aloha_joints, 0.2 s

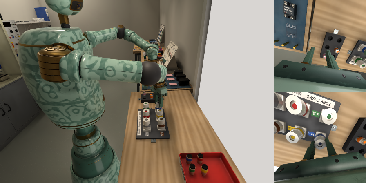R joints 84 9 -105 78 108 -85 79, 473 -14 71, 1 0 -100, -29 96 0, 34. L joints 104 36 -122 90 -102 75 -164, 505 229 132, 0 0 -100, -21 -98 1, 38. Torso joints 403. Base. Camera 234 -763 563, 13 88 -46, 98 -18 -6
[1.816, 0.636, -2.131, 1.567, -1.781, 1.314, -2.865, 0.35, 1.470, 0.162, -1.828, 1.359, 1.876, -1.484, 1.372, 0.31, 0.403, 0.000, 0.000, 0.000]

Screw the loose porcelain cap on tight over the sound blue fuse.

[1.817, 0.636, -2.131, 1.570, -1.782, 1.314, -2.861, 0.35, 1.502, 0.161, -1.874, 1.370, 1.905, -1.444, 1.841, 0.00, 0.403, 0.000, 0.000, 0.000]
